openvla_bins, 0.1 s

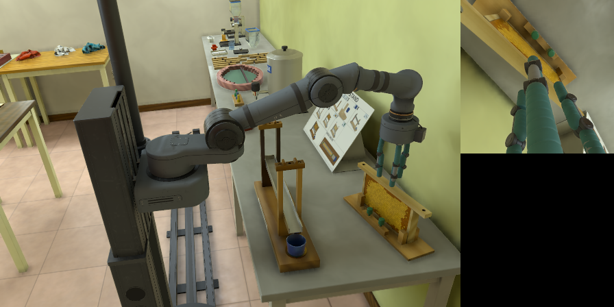R 500 71 1186, 7 87 49, -95 21 -25, 53. Base. Camera 865, -7 -87 -49

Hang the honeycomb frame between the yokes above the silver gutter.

128 128 128 128 128 128 106 128 128 128
